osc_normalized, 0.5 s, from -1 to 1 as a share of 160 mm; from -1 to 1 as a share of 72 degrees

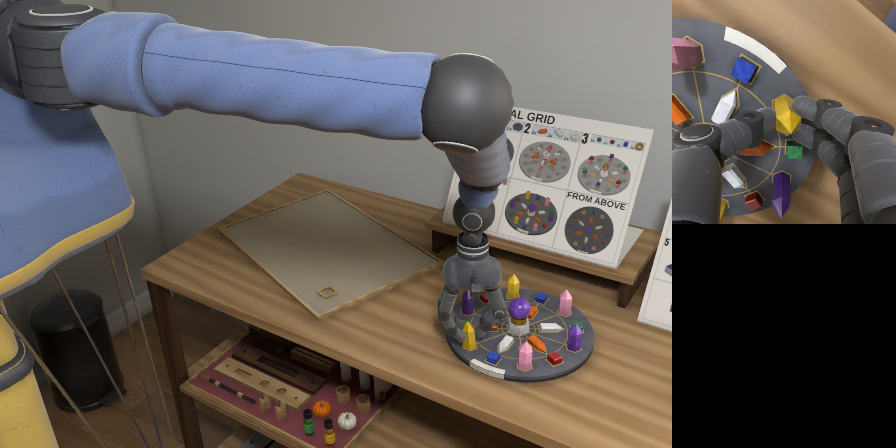R 604 -577 60, -1 0 -100, -57 82 1, 13, tips 0 -18 176, 15 17 178, -15 19 178. Base. Camera -411 -1238 981, 62 62 -48, 68 -73 -7

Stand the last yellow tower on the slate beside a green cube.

[0.001, 0.000, -0.008, 0.000, 0.000, 0.000, 1.00, 0.000, -0.037, 0.017, 0.000, 0.022, 0.010, 0.000, 0.022, 0.010, 0.000, 0.000, 0.000]
